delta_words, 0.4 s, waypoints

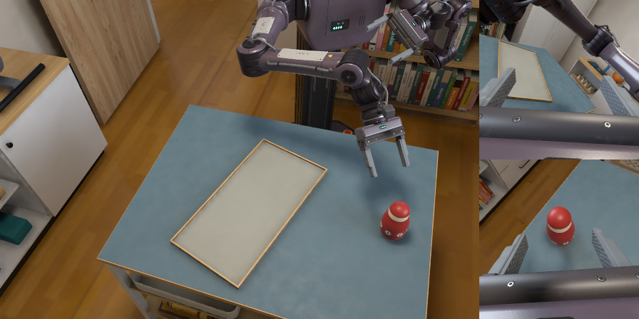R 318 867 674, 23 67 -70, -95 0 -31, 83. L 354 741 1033, -87 7 -49, -48 -41 78, 110. Base. Camera 1071, -6 76 64, 100 8 0

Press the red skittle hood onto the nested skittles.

done
